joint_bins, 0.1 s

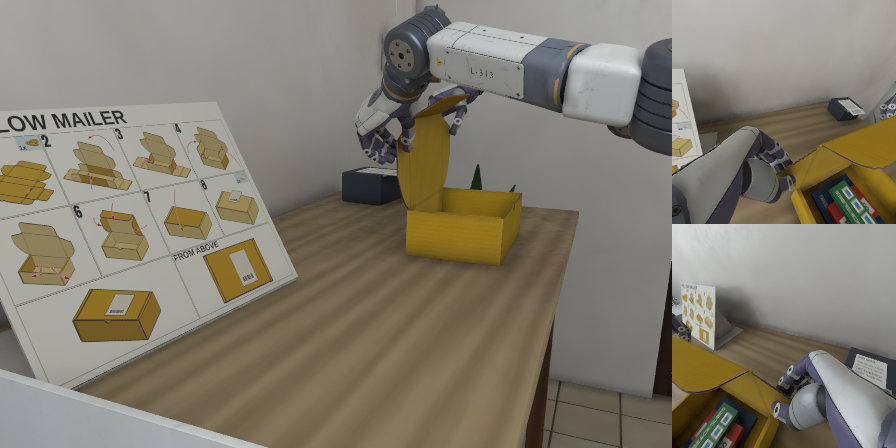R joints 69 28 -40 61 82 -72 23, 718 -146 977, -19 64 -75, 98 19 -9, 9, tips 15 33 124, 21 56 125, 4 60 125, -12 58 122, -27 58 110. L joints 78 39 -65 64 100 -60 25, 713 176 977, -16 -64 -75, -99 13 9, 6, tips 15 -37 125, 21 -59 126, 4 -57 126, -12 -56 122, -27 -60 109. Torso joints 612. Base. Camera 415 1091 1079, 40 -89 -24, -91 -41 0

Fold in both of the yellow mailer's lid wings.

125 131 127 138 122 132 140 7 128 129 128 128 128 128 128 127 128 128 126 128 128 127 128 128 132 125 138 121 133 142 0 128 127 128 128 128 128 128 130 128 128 129 128 128 129 128 128 128 128 128
